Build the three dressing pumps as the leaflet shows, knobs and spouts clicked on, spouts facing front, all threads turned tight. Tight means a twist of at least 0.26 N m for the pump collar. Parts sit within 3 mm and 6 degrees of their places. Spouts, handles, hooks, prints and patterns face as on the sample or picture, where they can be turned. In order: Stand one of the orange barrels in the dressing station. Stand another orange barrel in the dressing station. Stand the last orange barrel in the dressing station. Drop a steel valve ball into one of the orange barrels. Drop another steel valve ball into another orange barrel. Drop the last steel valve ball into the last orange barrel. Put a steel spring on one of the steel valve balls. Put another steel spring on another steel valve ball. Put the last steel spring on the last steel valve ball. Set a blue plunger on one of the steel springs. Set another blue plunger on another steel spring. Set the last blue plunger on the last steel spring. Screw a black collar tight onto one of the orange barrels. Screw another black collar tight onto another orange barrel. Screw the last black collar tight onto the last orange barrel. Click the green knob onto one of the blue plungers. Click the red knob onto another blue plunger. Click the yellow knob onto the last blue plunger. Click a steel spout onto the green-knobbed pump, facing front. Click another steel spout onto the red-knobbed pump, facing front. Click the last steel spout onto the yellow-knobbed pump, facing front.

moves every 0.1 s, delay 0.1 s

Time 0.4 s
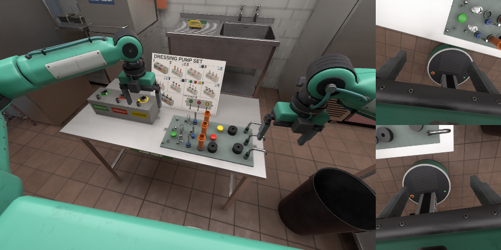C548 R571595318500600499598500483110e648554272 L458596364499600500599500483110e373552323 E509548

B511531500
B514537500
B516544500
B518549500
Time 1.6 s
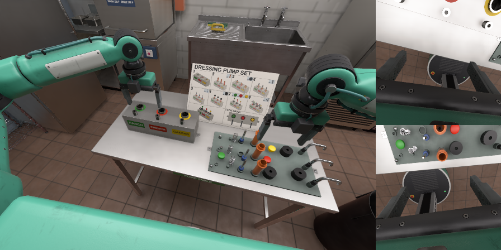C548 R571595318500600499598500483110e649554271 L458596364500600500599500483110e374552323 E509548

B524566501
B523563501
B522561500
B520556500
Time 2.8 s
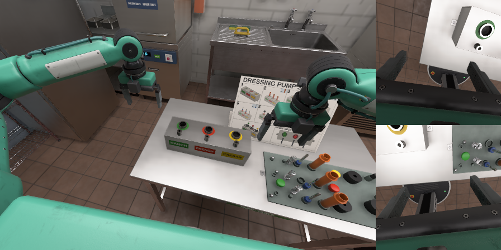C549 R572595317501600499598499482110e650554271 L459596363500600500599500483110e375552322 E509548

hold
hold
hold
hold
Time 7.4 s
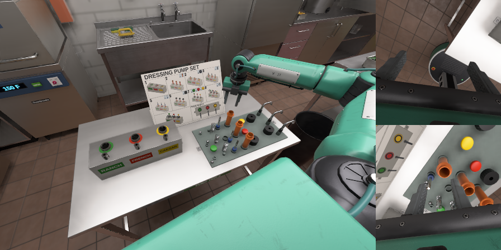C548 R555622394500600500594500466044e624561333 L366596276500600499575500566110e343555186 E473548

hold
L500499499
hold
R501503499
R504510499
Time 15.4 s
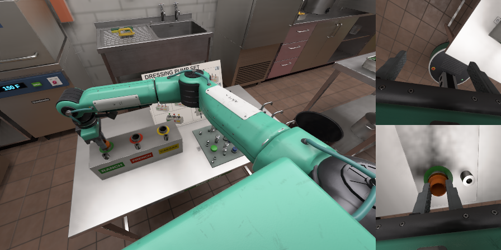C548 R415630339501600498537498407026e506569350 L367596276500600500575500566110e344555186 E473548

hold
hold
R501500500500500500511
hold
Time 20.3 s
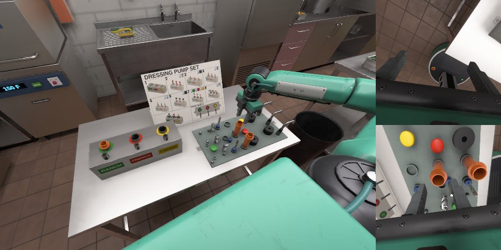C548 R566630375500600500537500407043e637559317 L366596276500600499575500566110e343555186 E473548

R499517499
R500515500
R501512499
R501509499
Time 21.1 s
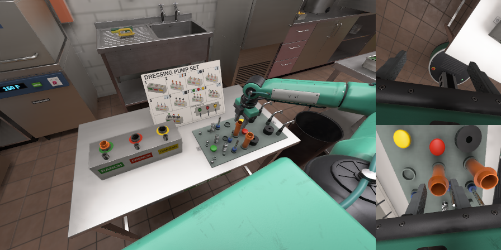C548 R566639375500600500537500407043e636560319 L366596276500600499575500566110e343555186 E473548

hold
hold
hold
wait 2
R501489499
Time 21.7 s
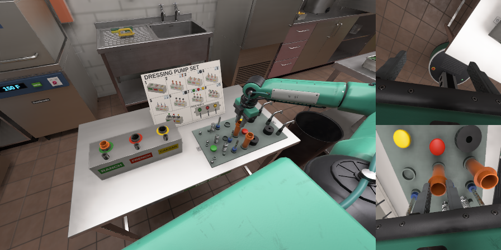C548 R565639375500600500537500407027e635560319 L366596276500600499575500566110e343555186 E473548

R500476499
R496462498
R490453497
R481450495
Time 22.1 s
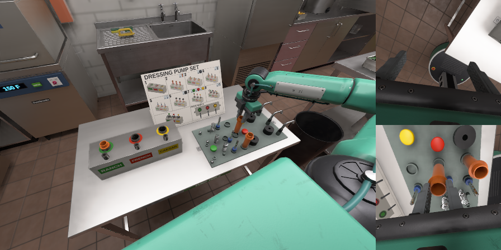C548 R564625374500600500537500407027e636559318 L366596276500600499575500566110e343555186 E473548

R473455494e489496517
R462467492e482496526
R453478490e476497532
R449486489
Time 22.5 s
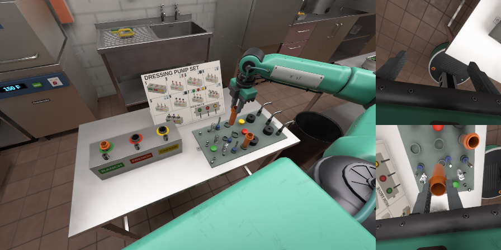C548 R551611372500600500537500407027e632558324 L366596276500600499575500566110e343555187 E473548

R448490488
R447491487
R447492487
R447492488
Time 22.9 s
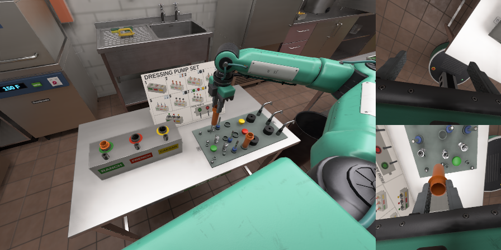C548 R526607367500600500537500407027e615557342 L367596276500600499575500566110e343555186 E473548

R447492488e454496531
R447492488e452495529
R448492488e450496525
R448492487e449498522
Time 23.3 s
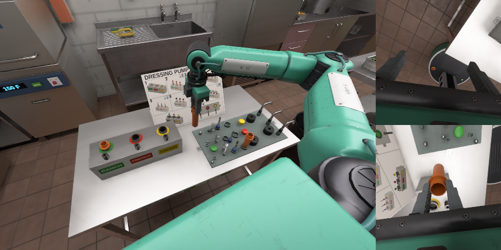C548 R504604363501600500537500407027e595556354 L367596276500600499575500566110e343555186 E473548

R448492487e448495519
R448493488
R448493489
R448494488
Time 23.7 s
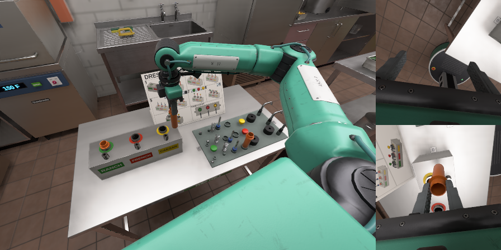C548 R484601359500600500537500407027e578554360 L367596276500600499575500566110e344555186 E473548

R448495488
R448496488
R448497488
R449498488
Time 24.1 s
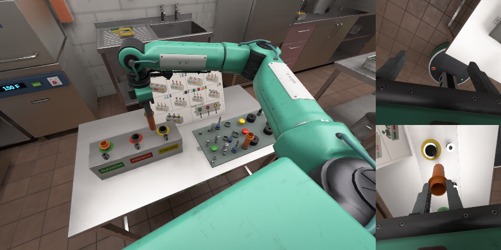C548 R461599354500600500537499407027e555553363 L367596276500600499575500566110e344555186 E473548

R454500490
R469508493
R485514496
R497511498
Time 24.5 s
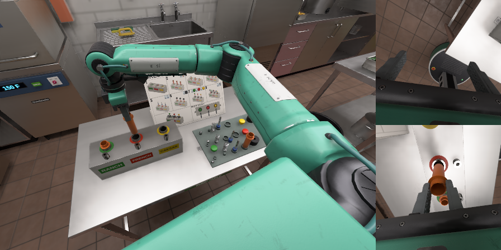C548 R444602351501600500537499407027e535554361 L367596276500600500575500566110e344555186 E473548

R501503500
hold
hold
R501499499
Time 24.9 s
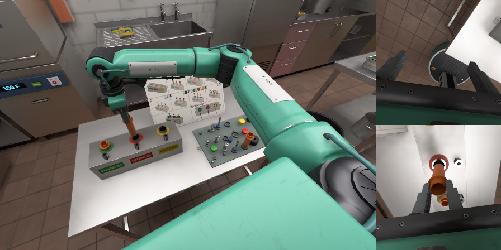C548 R443603351500600500537500407027e535555361 L367596276500600500575500566110e344555186 E473548

hold
R503499500
hold
hold
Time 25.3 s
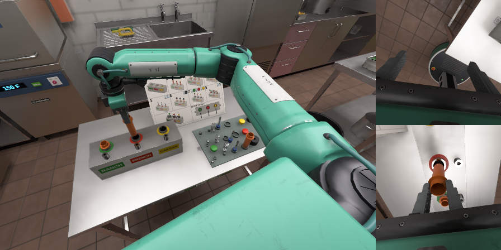C548 R443603351500600500537500407027e535555361 L367596276500600500575500566110e344555186 E473548

hold
R502505499
R502511499
R502513499
R502512499
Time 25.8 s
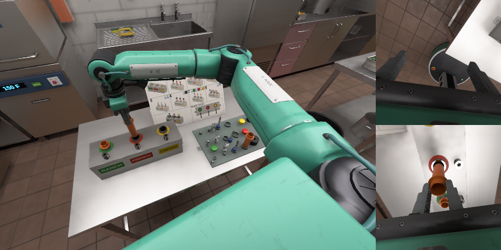C548 R443607351500600500537500407027e535557361 L367596276500600500575500566110e344555186 E473548

R501513499
R501515500
R501517500
R502520500
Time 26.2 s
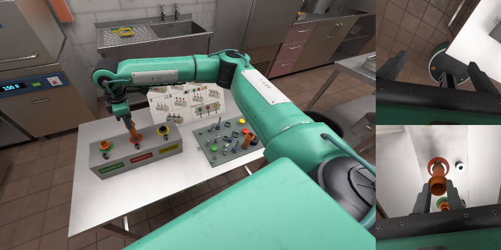C548 R443613350500600500537500407027e535560361 L367596276500600500575500566110e344555186 E473548

R502521499
R502521499
R502521499
R501520500
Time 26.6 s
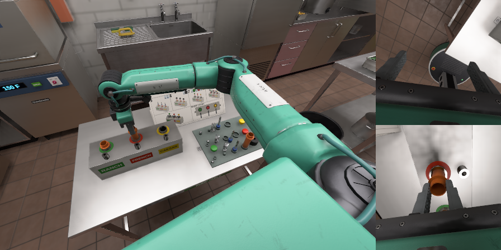C548 R444621350500600500537500407027e535564361 L367596276500600500575500566110e344555186 E473548

R501519500e499506499
R502516499e498505499
R501508499
hold
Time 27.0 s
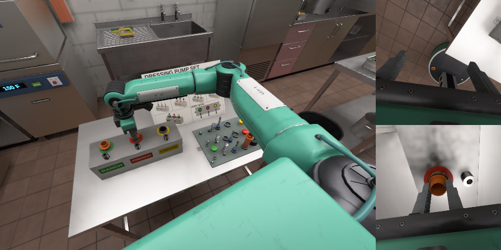C548 R444630350500600500537500407027e535568361 L367596276500600500575500566110e344555186 E473548

R501500500
hold
R502500500500500500510
hold
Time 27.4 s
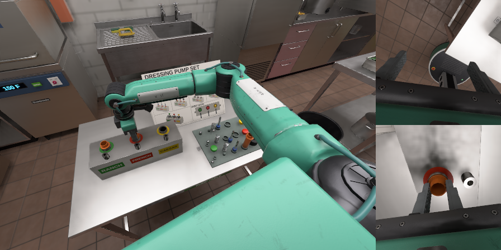C548 R444630351500600500537500407037e535568361 L367596276500600500575500566110e344555186 E473548

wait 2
R501498499
R502489499
R507479499
R523478501
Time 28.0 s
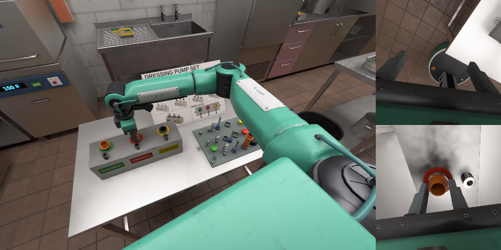C548 R444628350500600500537500407037e536566361 L367596276500600500575500566110e344555186 E473548

R541484502
R552491503
R556497503500500500503
R557500502
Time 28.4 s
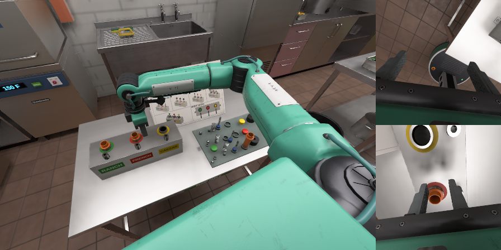C548 R461622351500600500537500407037e556563363 L367596276500600500575500566110e344555186 E473548

R556501502
R556501502
R557501502
R557501503
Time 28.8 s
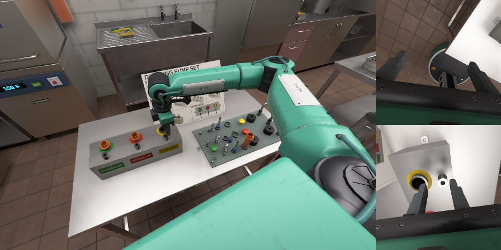C548 R481622352500600500537501407040e573563361 L367596276500600500575500566110e344555186 E473548

R556501503
R557501503e553494478
R556500503
R556500503
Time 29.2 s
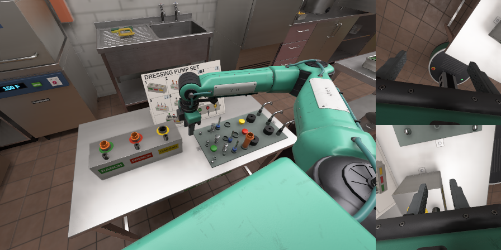C548 R505623353500600500537500407040e597562352 L367596276500600500575500566110e343555186 E473548

R557501502499500500503
R556500502
R555500503
R555501503
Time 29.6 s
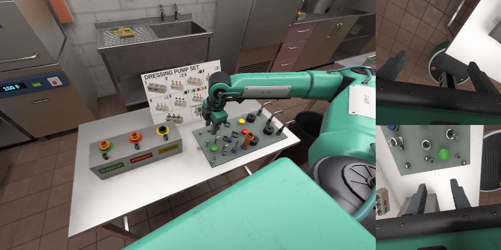C548 R531623354499600500537500407043e624560333 L367596276500600500575500566110e343555186 E473548

R556501502
R557500502
R556500502
R555502502501500499500
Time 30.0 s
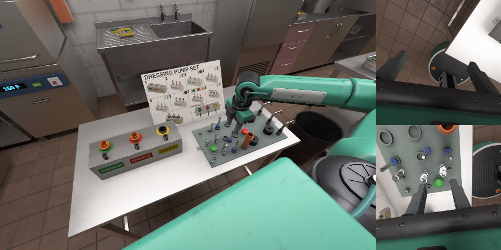C548 R555624355499600500537500407043e639557313 L366596276500600500575500566110e343555186 E473548

R551504502
R535510502
R519515501
R506512500
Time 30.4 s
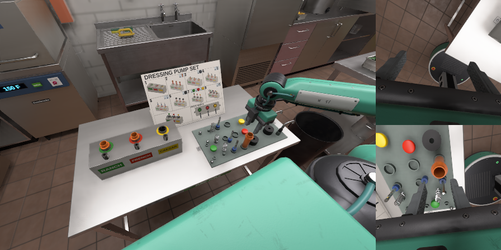C548 R572627356500600500537500407043e645555302 L366596276500600500575500566110e343555187 E473548

hold
R500499499500500500500
hold
R500500499
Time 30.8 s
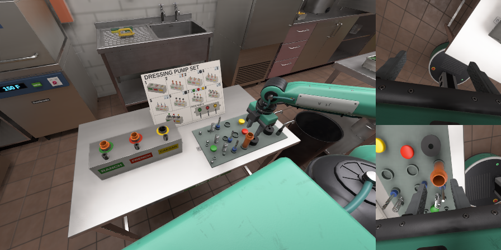C548 R574629356500600500537500407043e645555301 L366596276500600499575500566110e343555187 E473548

R500507499
R499513498
R499516498
R500515499
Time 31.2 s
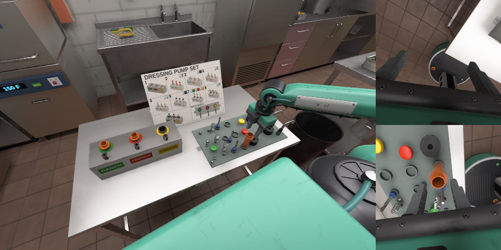C548 R573633356500600500537500407043e645555303 L366596276500600499575500566110e343555187 E473548

R501513499
R500509499
R500505499
hold
